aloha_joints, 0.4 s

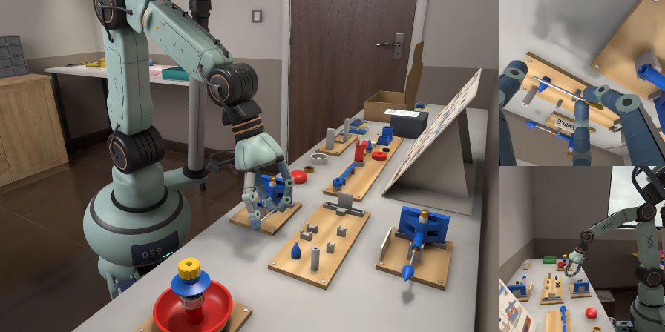R joints -17 -7 115 -3 36 -97, 458 131 850, 35 14 -93, -42 91 -3, 48, tips 0 -76 147, 10 5 146, -8 5 146. Torso joints 23. Base. Camera 963 -249 1202, -78 50 -39, 55 84 -2
[-0.293, -0.119, 2.007, -0.056, 0.631, -1.699, 0.34, 0.000, -0.076, 0.147, 0.010, 0.005, 0.146, -0.008, 0.005, 0.146, 0.023, 0.000, 0.000, 0.000]

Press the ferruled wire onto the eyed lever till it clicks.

[-0.254, -0.237, 2.201, -0.040, 0.556, -1.737, 0.24, 0.000, -0.075, 0.147, 0.002, 0.004, 0.143, 0.001, 0.004, 0.142, 0.023, 0.000, 0.000, 0.000]
